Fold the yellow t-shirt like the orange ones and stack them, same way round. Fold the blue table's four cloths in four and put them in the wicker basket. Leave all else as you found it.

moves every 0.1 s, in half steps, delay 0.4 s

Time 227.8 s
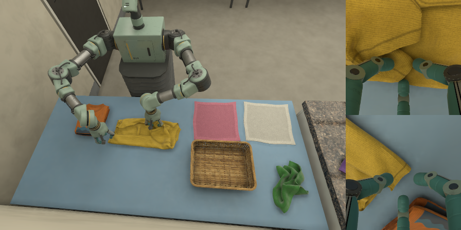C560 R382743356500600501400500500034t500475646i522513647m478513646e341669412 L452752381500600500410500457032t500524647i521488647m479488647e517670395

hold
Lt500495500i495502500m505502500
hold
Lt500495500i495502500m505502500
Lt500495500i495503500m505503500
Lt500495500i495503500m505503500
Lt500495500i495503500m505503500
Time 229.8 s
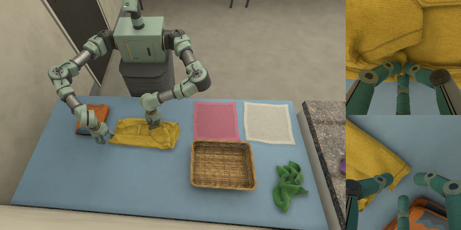C560 R382743356500600500400500500034t500475646i522513647m478513646e341670412 L452752381500600500410500457002t500509648i508495648m493495648e517670395

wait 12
L501492502
L500484500
L499478498
L498474494
L498476488
L497476480498502501500
L496482472
L497488469
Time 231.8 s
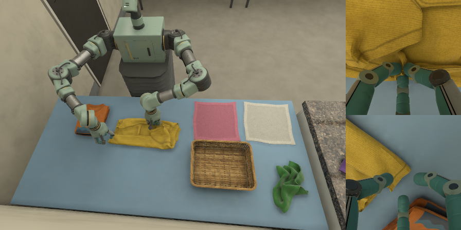C560 R382743356500600500400500500034t500475646i522513647m478513646e341670412 L452751380500600500410500457002t500508647i508494648m493495648e517669395

L497496469
L498502473
L498508477
L499510481
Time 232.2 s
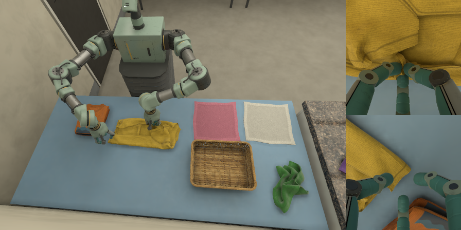C560 R382743356500600500400500500034t500475646i522513647m478513646e341670412 L452747377500600500409500458002t500508647i508494648m493495648e517667395

hold
hold
hold
hold
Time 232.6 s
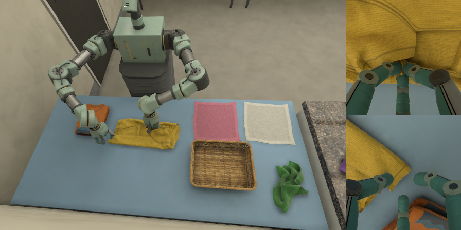C560 R382743356500600500400500500034t500475646i522513647m478513646e341670412 L451748373500600500409500458002t500508647i508494648m493495648e515668395

hold
L501500502t500467476i461523461m538523460
L501502502t500479485i472517476m527517475
L501504502t500501495i496503492m503503492
L501504502t500516499i512494498m486493498
Lt500518500i515492499m484491499
L501502502t500517502i517490502m482489502
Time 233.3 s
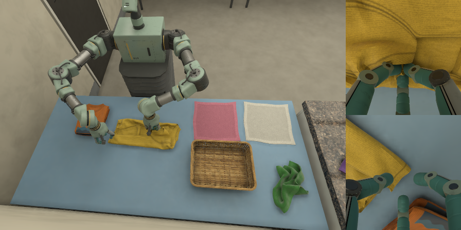C560 R382743356500600500400500500034t500475646i522513647m478513646e341670412 L451749371500600500409500458002t500508647i508494648m493495648e514669395

L501500504t500506501i508495501m492495501
Li502499501m498499501
L500494506501500502500t500498500m502501500
L498486505501498502500
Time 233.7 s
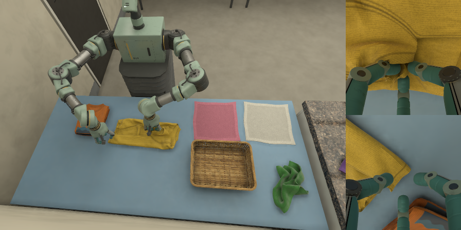C560 R382743356500600500400500500034t500475646i522513647m478513646e341670412 L451750371500600499409500458021t500520646i515491645m485492645e514669395

L496474508501488502500
L492464507500472500500
L483454513500450500500
L471446515500430500500
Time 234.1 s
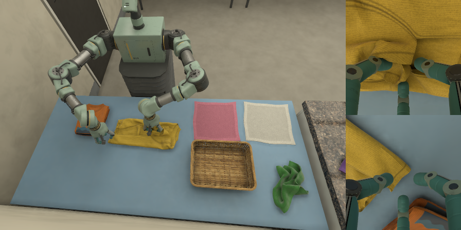C560 R382743356500600500400500500034t500475646i522513647m478513646e341670412 L451750371500600499409500458037t500526647i523487646m477487647e514669395

L460446519500416500500
L451448523502408499500
L441464526502406499500
L434478529500404500500e443498489
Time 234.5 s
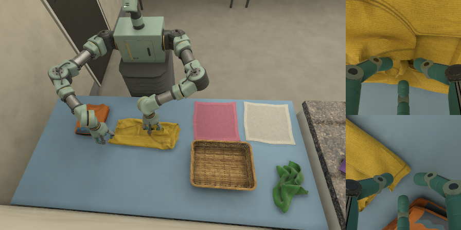C560 R382743356500600500400500500034t500475646i522513647m478513646e341670412 L450746372499600500415499447035t500525647i522487647m478487647e514667395

L421490534500404500500
L410496538500404500500
L398496542500406500500
L394498542500408500500
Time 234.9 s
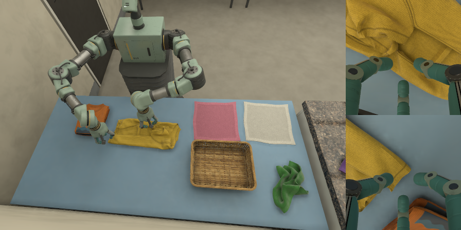C560 R382743356500600500400500500034t500475646i522513647m478513646e341670412 L443738375500600500448500414035t500525647i522487647m478487647e510664394

L394498542500410500500
L399498538500410500500
L409498530498412501500
L417502525498416501500
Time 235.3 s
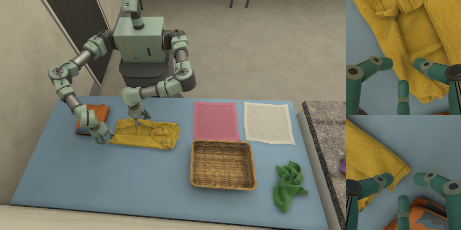C560 R382743356500600500400500500034t500475646i522513647m478513646e341670412 L430737380500600500498500400035t500525647i522487647m478487647e498665392

L427506517498420501500
L435510514501424502500
L441514509501428502500
L447518507501434502500
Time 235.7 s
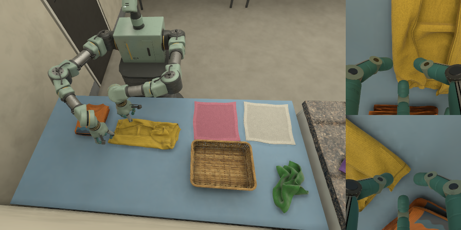C560 R381743356500600500400500500034t500475646i522513647m478513646e341670412 L413737386501600500546500411035t500525647i522487647m478487647e482668392

L453518505500440500500
L456518504500446500500
L465516503498452501500
L470514500498460501500
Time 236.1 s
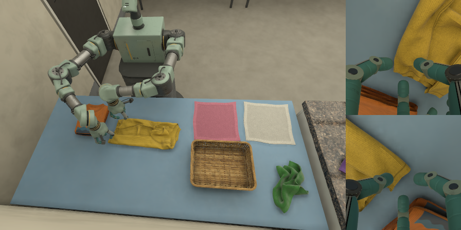C560 R381743356501600500400501500034t500475646i522513647m478513646e341670412 L402739389500600500579500438035t500525647i522487647m478487647e471672394

L482508503498472501500
hold
L499498503
hold
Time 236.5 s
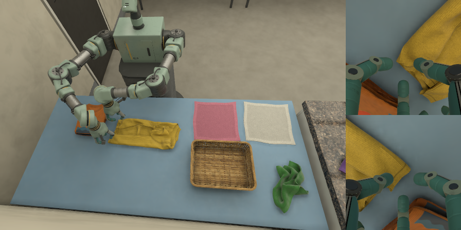C560 R381743356501600500400501500034t500475646i522513647m478513646e341670412 L394742389501600500594499466035t500525647i522487647m478487647e463676395

hold
hold
hold
L505498502
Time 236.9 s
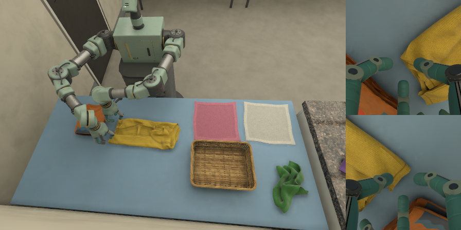C560 R381743356501600500400501500034t500475646i522513647m478513646e341670412 L391743389501600499597499478035t500525647i522487647m478487647e461678396

hold
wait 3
R501502502 L502502499
R501508502 L500508496
R499516503 L500516494
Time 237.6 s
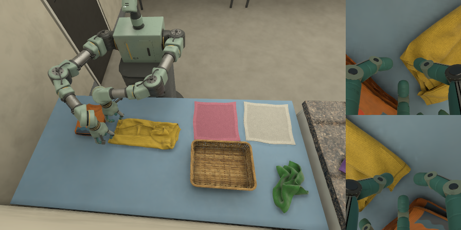C560 R381743356501600500400501500034t500475646i522513647m478513646e341670412 L392743389500600499597499478035t500525647i522487647m478487647e461678396

R498522501 L497520493
R498526501 L498524494
R498528501 L498526494
R501528502 L499528498
R501526502 L501526497
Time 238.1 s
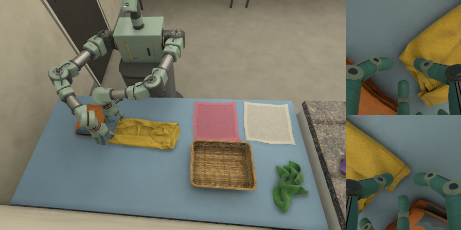C560 R381745356501600500400501500034t500475646i522513647m478513646e341670412 L391745388501600499597499477035t500525647i522487647m478487647e461678396

R501522504 L501524502
R501518504 L501520502
L501512502
hold
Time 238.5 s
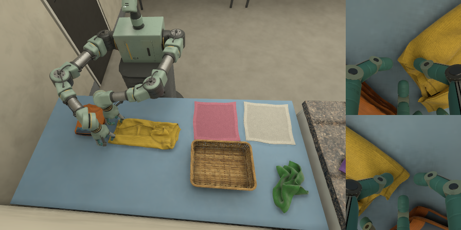C560 R381750356501600500400501500034t500475646i522513647m478513646e341673412 L391750387500600500597499477035t500525647i522487647m478487647e460681396

R501500502
hold
hold
hold
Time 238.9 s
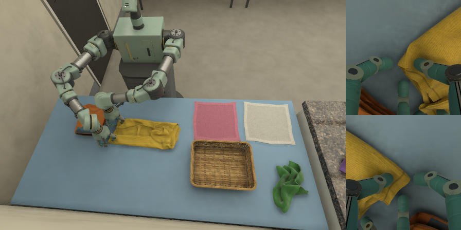C560 R381753356501600500400501501034t500475646i522513647m478513646e341676411 L391753387500600499597499477035t500525647i522487647m478487647e460684397

Rt500499500
R503496501
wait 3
R503498503
R503500503 L503500503
R503504503t500500501 L503504503
R503506501 L503506501
R501506502 L503506501
R501506502 L503506501
L501508502
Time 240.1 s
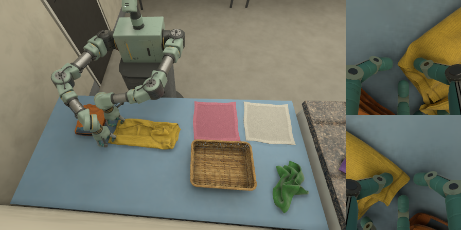C560 R381753356501600500400501501035t500474646i522513647m478513646e341676411 L391753387500600499597499477035t500525647i522487647m478487647e460684397

L501506502
L501504502t500501501
hold
Rt500498500
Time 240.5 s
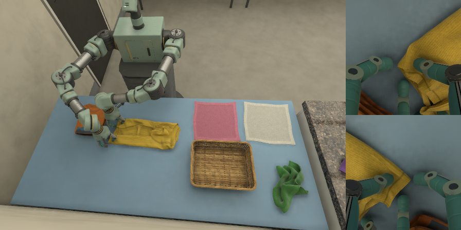C560 R381754356501600500400501500034t500476647i522513647m478513646e341676411 L391754387501600499597499478035t500525646i522487647m478487647e460685397

Rt500497500
Rt500497501 Lt500502501
hold
Rt500499501i498499500m501499500 Lt500499501i497501500m502501500
Rt500503501i496497500m504498500 Lt500496500i495503500m504502500
Lm504502500
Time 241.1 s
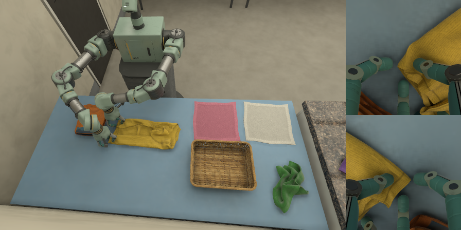C560 R381754356501600500400501500034t500475646i522513647m478513646e341677411 L391754387501600499597499478035t500525646i522487647m478487647e459685397

Rt500504500i496497500m504498500 Lt500495500i495503500m504502500
Rt500504500i495498500m504498500 Li495503500m504503500
Rt500504500i495498500m504498500 Lt500496501i495503500m504503500
Rt500504501i495498500 Lt500497501i495503500m504503500
Rt500503501i495497500m504498500 Lt500496501i495503500m505503500
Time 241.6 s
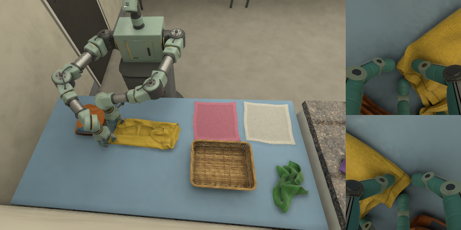C560 R381754355501600500400501500027t500478646i519510647m481511646e341677411 L391754387501600499597499478027t500521646i518489647m481489647e459685397

Rt500503501i495497500m504498500 Lt500496501i495503500m505503500
Rt500504500i495497499m504498500 L501502502t500496500i495503499m505503499
Rt500504500i495497499m504497500 Lt500500501i494503499m505503499
Rt500504500i495497499m504497500 L501504502t500501500i495503499m505503500
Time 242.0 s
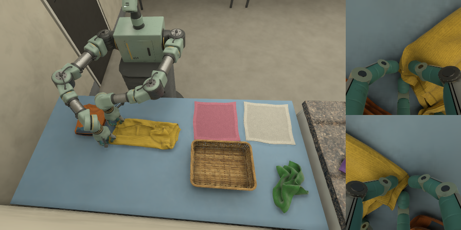C560 R381754355501600500400501500017t500483646i513508647m485509646e341677411 L391754387501600499597499478016t500516646i513492647m485492647e459685397

Rt500503501i496497500m504497500 Lt500502500i495503499
Rt500498501i496497500m504497500 Li494504499m506503499
Ri495497500m505497500 Lm507503499
Ri494496499m506497499 Li493504499m507503499
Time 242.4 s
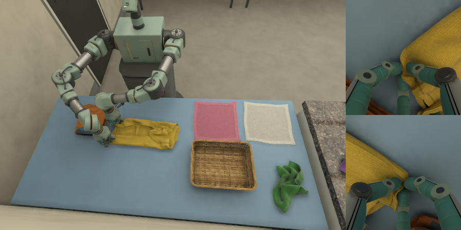C560 R381754355501600500400501500006t500488646i508505646m489506647e341677411 L391754387501600499597499478007t500513647i508495647m490494647e459685397

R500504504i493496499m507497499 Lt500491496i485508491m515507491
Ri497498498m508496498 Lt500478488i471516476m529515476
R501504504t500503499i492496496m508496496 Lt500469479i461521458m540521459
Rt500516491i477487482m522488483 Lt500470479i461521458
